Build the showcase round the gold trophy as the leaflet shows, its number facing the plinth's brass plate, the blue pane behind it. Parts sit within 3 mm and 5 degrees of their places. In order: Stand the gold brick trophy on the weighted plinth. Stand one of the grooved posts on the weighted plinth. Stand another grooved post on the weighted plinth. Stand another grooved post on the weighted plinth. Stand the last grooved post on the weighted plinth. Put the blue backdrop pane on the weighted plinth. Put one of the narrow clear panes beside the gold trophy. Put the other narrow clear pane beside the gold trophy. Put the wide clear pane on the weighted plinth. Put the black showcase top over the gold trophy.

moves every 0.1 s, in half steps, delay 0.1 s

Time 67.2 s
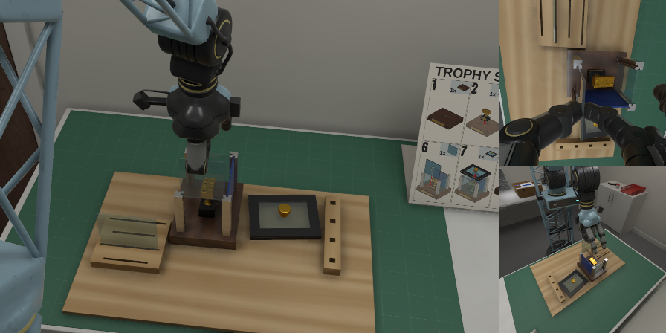C544 R484684441500599511508489599000t500489674i530595676m500508677r470595676e459533355

hold
R500508500
R500520500
R501538497504500500500
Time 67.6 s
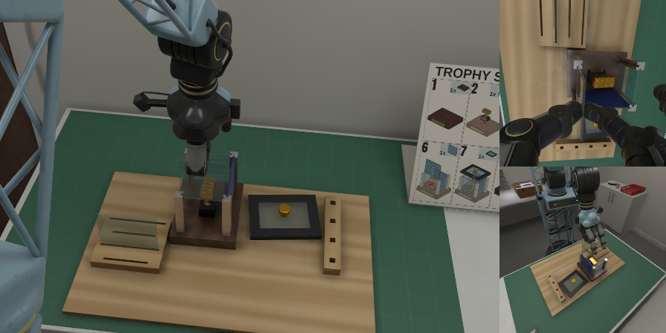C544 R484686440500599511508489599000t500489674i530595676m500508677r470595676e459534356

R501552497508500499500
R500564496512500498500
R499568498515500499500
R499566498513500500500
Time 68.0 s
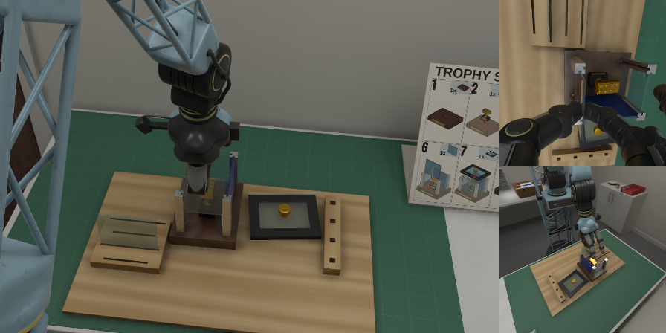C544 R484697440501599517508483598000t500489674i530595676m500508677r470595676e461536360

R501558497510500498500
R500540500
R498522501
R500508500503500501500
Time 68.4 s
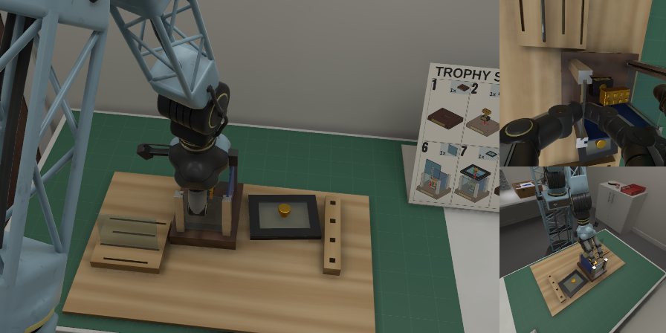C544 R484707440501598522508478597000t500489674i530595676m500508677r470595676e466541366

hold
hold
hold
Rt500519490m500468481
R500500500t500507497m500488495
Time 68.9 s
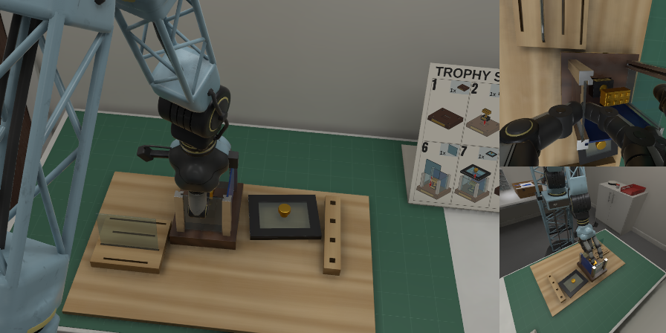C544 R484707440501597523508477597000t500489674i530595676m500508677r470595676e468541366

Rt500499500m500499500
Rm500501500
R500498500t500499500
R500494500m500500499
R500476500t500497500m500501499
R500458500t500492500i500510495m500507499r500510495
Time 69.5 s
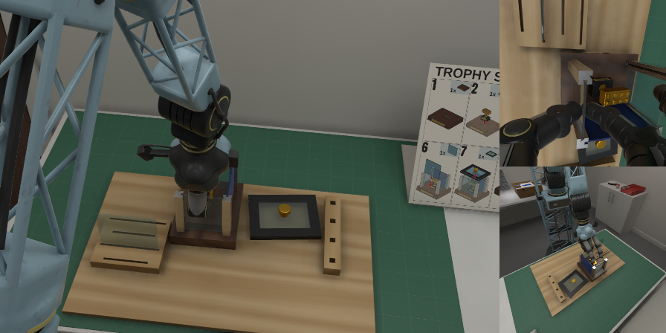C544 R484707440501597523509477597001t500487675i530595676m500511678r470595676e468541366

R500442500499504498500t500486501i500519489m500513500r500517491
R501438502501508497500t500486501i500520488m500514501r500517490
R501450504502518495500t500487501i500518488m500512501r500516489
R505468502504530494500t500488500i500512491m500511500r500513491
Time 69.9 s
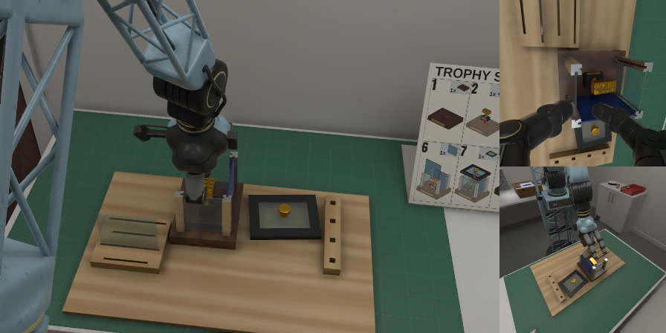C544 R484695440503597524512476596027t500474675i530614665m500524678r470611667e463536359

R504486505504536492500t500488500i500508494m500511500r500509493e445494501
R504496505503538490500t500487500m500512500r500506495e445500512
R504500505502538489500t500487500i500502498m500512500e439506519
R502500506502538489500t500487500m500512500r500503497
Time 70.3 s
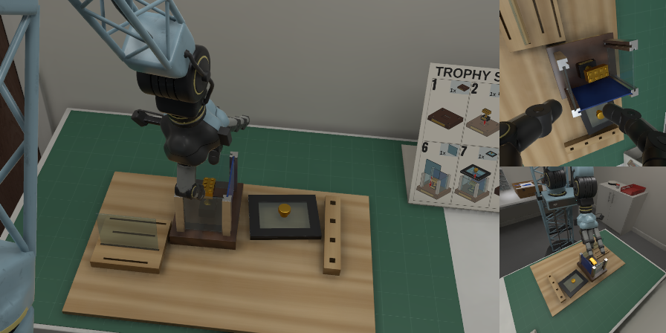C544 R486692441514596524535472590054t500460676i530624657m500537678r470620661e452534358

R503502507502538489500t500488500m500511500e433512525
R505500507502538489500t500489500m500510500e437514526
R505500507502538489500t500494500r500503497e438516528
R505502507500542487500r500503497e433524532
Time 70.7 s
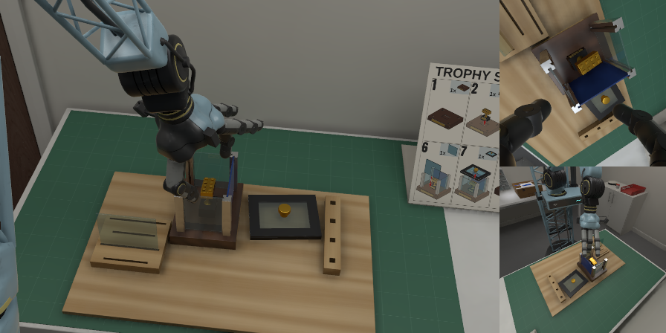C544 R487692442526594520556468577081t500446676i530624657m500550678r470619662e440536362

R504502509499548485500r500506495e426532541
R507502512498556484500r500507494e416542549
R507500514495564481500r500507493e411554559
R507502514492568479500r500503497e417570569
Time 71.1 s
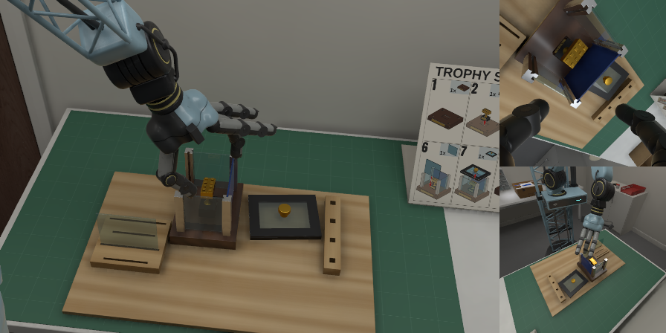C544 R488692444540591508576462553084t500445676i530624657m500552678r470623659e427541369

R508502516490570480500r500502498e432578575
R510504515489568483500e452580578
R511506513489562487500r500504496e472578574
R511510511488550490500
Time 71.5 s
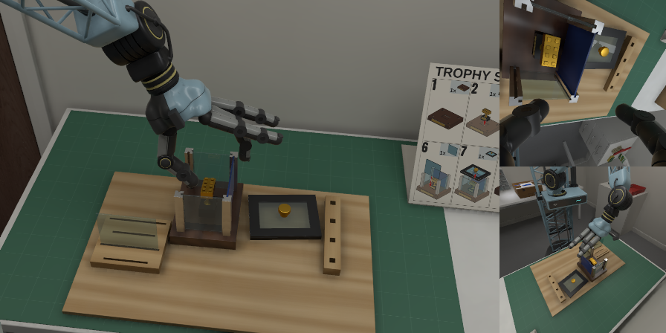C544 R490692446548585480587454514084t500445676i530624657m500552678r470622659e413555383

R507514508491536493500
R504518505494524496500r500503497
R503524501r500503497
R503526501498504501500
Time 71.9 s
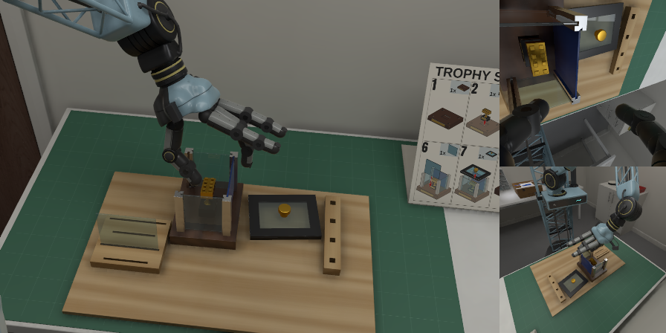C544 R492695447546582465586450495084t500445676i530624657m500552678r470621660e412567393

R502526499
R500522500500500500500r500503497
R499516498
R500510500
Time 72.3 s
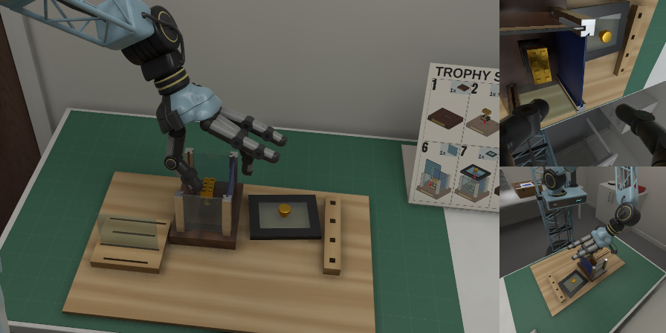C544 R492700447545581464586450495084t500445676i530624657m500552678r470620661e412571397

Rr500503497
hold
Rr500503497
Rr500503497
R499500498r500503497
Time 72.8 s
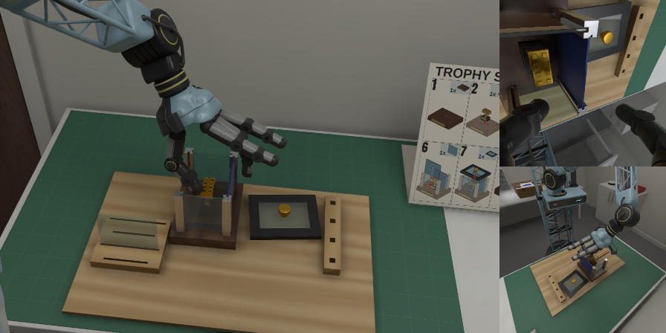C544 R492701448545581464586450495084t500445676i530624657m500552678r470618663e412572397

R499504496r500503497
R500508496
R502516493
R501524491
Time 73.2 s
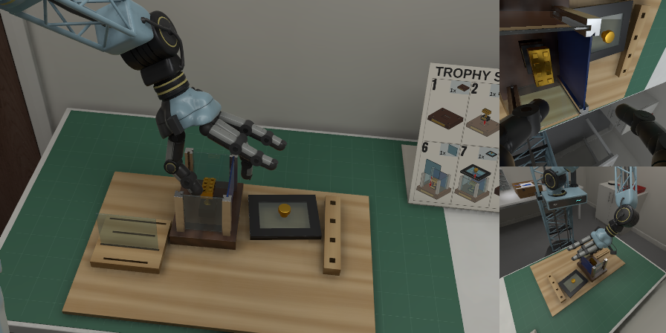C544 R492702447545581464586450495084t500445676i530624657m500552678r470616665e412572397

R500530494r500506495
R501532497
R502534499
R500534500r500505496
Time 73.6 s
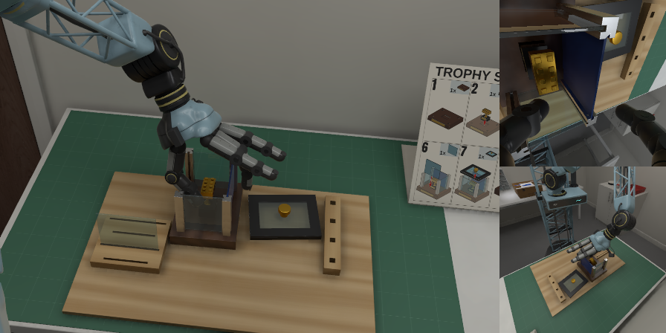C544 R492708446545581464586450495084t500445676i530624657m500552678r470618663e411575399

R498532501r500505496
R500530500r500505496
R500528500r500504496
R500520500
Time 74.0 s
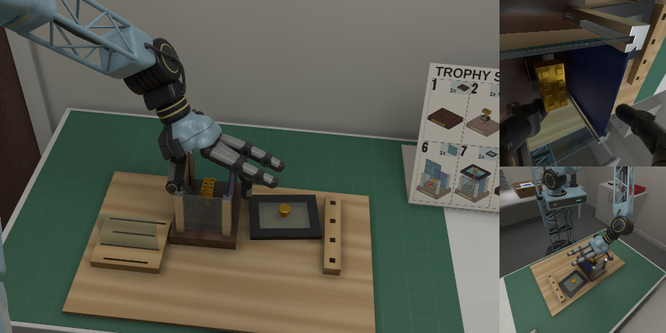C544 R492715446545581464586450495084t500445676i530624657m500552678r470623659e411579402

R500512500r500503497
R502506499
hold
Rr500504496
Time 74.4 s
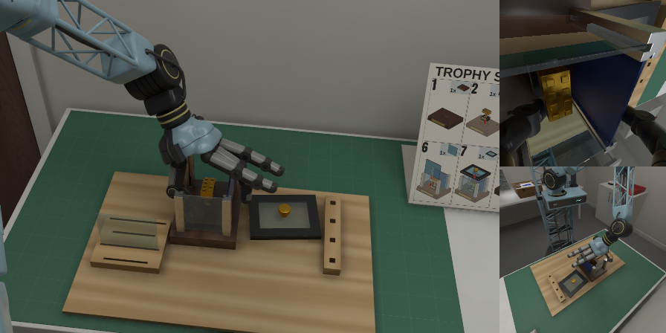C544 R492717446545581464586450495084t500445676i530624657m500552678r470622659e411581403

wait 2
R500500500r500504496
R501500504
R500500506
R500500506
R500500504
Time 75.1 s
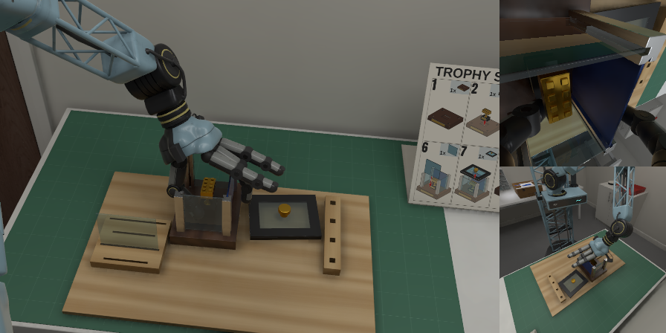C544 R492717447545582464586450495084t500445676i530624657m500552678r470622660e411581404

R501500504
R501500504
R501500504
R501500504
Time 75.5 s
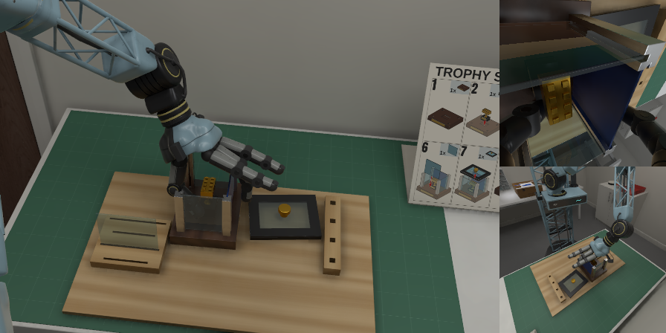C544 R492718447545581464586450495084t500445676i530624657m500552678r470622660e412582404

hold
R500500500
R499500496
R500500494
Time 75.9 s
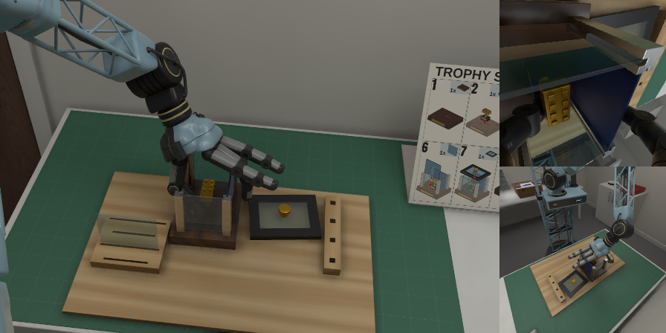C544 R492718448545582464586450495084t500445676i530624657m500552678r470622660e412582404

hold
hold
hold
R497498497
R492498495
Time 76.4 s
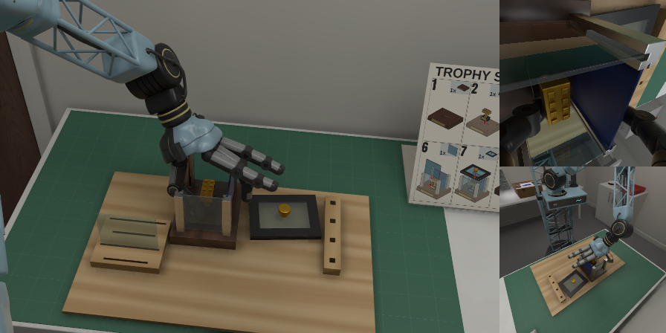C544 R492718447545582464586450495084t500445676i530624657m500552678r470622660e411582404

R490490497
R487482500
R487470505
R487458505t500502500m500498500r500503497
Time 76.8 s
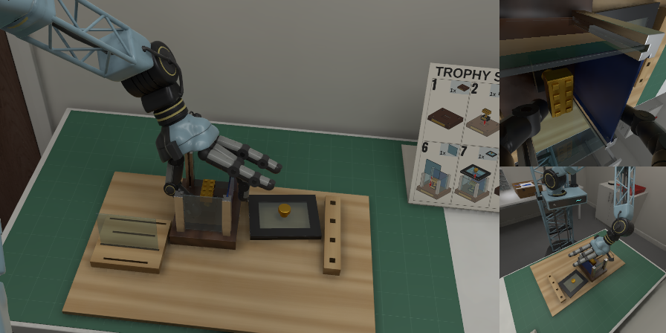C544 R490716447545582464586450495084t500445676i530624657m500552678r470622660e410580403

R489444506t500505500m500495500
R493434503t500509500m500491500
R496432501t500511500m500489500
R500434500t500512500m500489500
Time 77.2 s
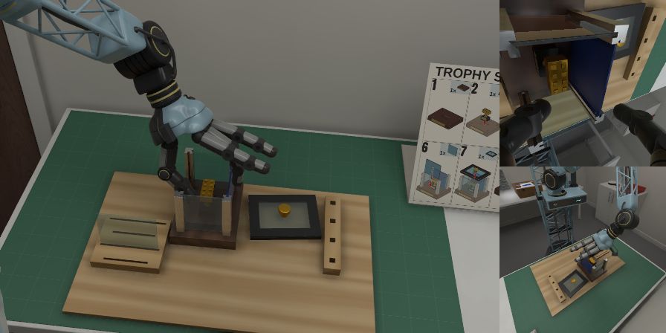C544 R488705448545582464586450495075t500449676i530624657m500548678r470621660e409574398

R497444499500498500500t500512500m500489500
R494454496501492502500t500512500m500489500
R485468493501482504500t500512500m500488500
R476480488505472507500t500512500m500488500
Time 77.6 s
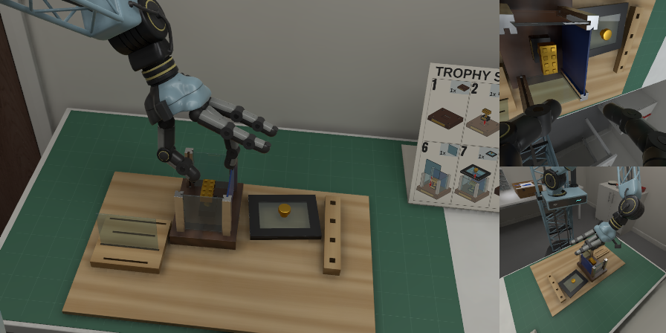C544 R487693447546582466587450497049t500463676i530624657m500535678r470621660e410566392

R465490481508460510500t500512500m500488500
R457494476509448514500t500512500m500489500
R450498474509440518500t500507498i500498502m500489497r500502498
R447498473507436519500t500501500i500501500m500499500r500504497
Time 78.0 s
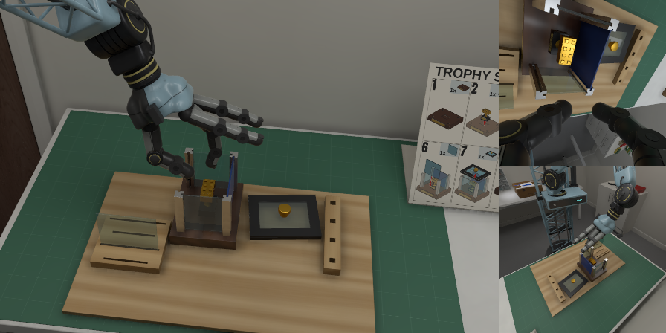C544 R481691444547587482588456519021t500476676i530624657m500520678r470621660e409554379

R448498475506436521500t500502500m500500501
R448498475504436522500t500506498i500498501m500492497r500503497
R450500476502438523500t500516494i500495504m500476489r500497503
R452502475500440522500t500501501i500502498m500501501r500501499
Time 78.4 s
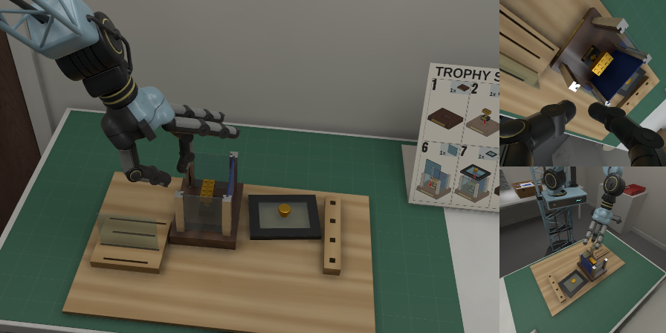C544 R469691440537593505576467556011t500480675i530623659m500515677r470624658e418540363

R456506478497444520500i500505496
R461512481494448519500i500509492
R463518482494450517500i500505496e552490491
R462526484491452516500e536500506
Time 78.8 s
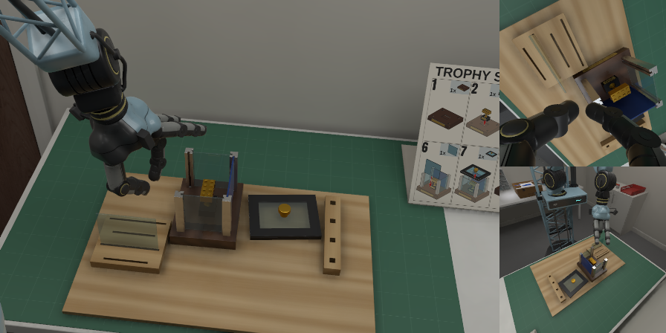C544 R460692435520597515550477584009t500483676i530623659m500515678r470624657e432533355

R462534484491454516500t500499500e532506518
R467540487490458514500e536512527
R475542490492466512500i500502498
R483542494495478508500
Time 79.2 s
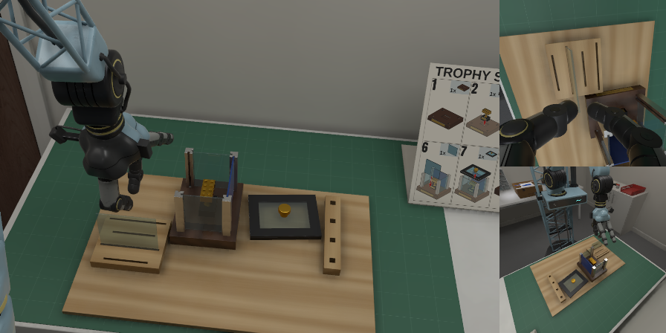C544 R452698432506599514521486597011t500482676i530623659m500516678r470625657e438534358

R490538497498488505500
R497526497499494503500
R499516498
R500508500
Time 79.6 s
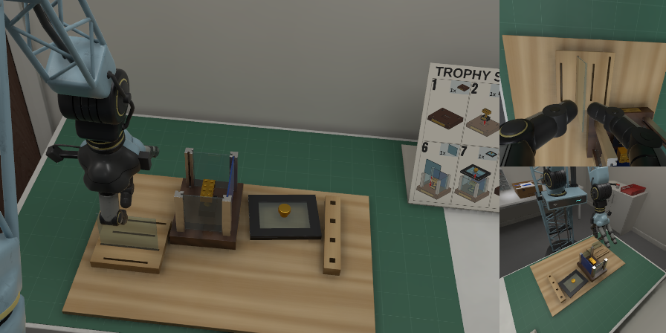C544 R449706431501599511510489599011t500481676i530623659m500516678r470625657e442537364

hold
hold
hold
R502508506
